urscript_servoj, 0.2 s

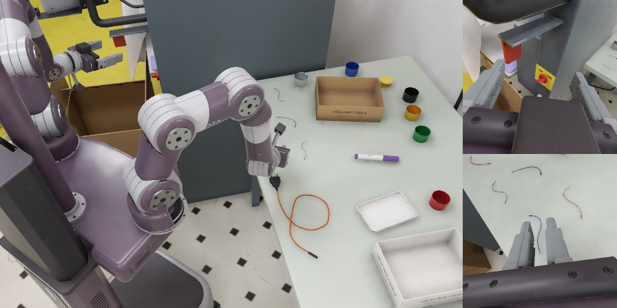R joints 24 23 55 96 138 49 4, 494 -260 75, 78 20 -59, 26 -97 1, 20. L joints 49 13 31 129 -54 -70 2, 433 357 245, 96 -6 -27, -8 -99 -7, 94. Torso joints 650. Base. Camera -290 -677 1056, 53 40 -75, 57 -82 -4
servoj([0.4239, 0.3953, 0.9646, 1.6824, 2.4107, 0.8614, 0.0749]) # right
rq_move(201) # right
servoj([0.8539, 0.2355, 0.5404, 2.2429, -0.9487, -1.2210, 0.0304]) # left
rq_move(0) # left
set_torso([0.650])
set_base([0.000, 0.000, 0.0000])

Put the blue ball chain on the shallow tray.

servoj([0.3830, 0.4779, 0.9608, 1.5971, 2.4513, 0.8536, 0.0759]) # right
set_base([0.000, 0.000, -0.0001])
